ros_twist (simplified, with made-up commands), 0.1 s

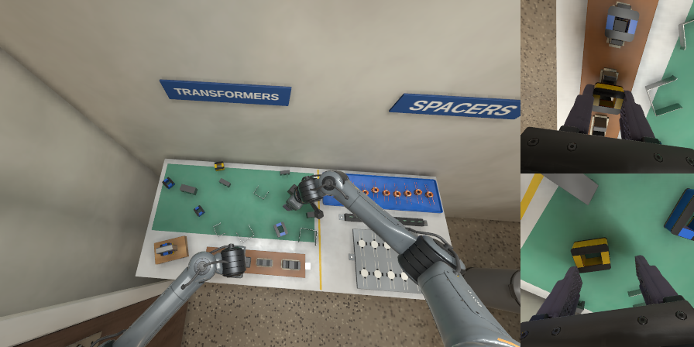R 441 -132 854, 11 14 -98, -76 65 1, 72. L 210 77 863, 0 0 -100, 100 -8 0, 36. Base. Head 0 69. Camera 216 0 1733, 36 0 -93, 0 -100 0

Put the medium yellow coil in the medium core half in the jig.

right_twist: {linear: {x: 0.030, y: -0.044, z: -0.012}, angular: {x: 0.00, y: -0.01, z: -0.12}}
right_gripper: {position: 0.072}
left_twist: {linear: {x: 0.000, y: 0.000, z: 0.000}, angular: {x: 0.00, y: 0.00, z: 0.00}}
left_gripper: {position: 0.031}
cmd_vel: {linear: {x: 0.000, y: 0.000}, angular: {z: 0.00}}
head: {pan: 0.00, tilt: 0.00}
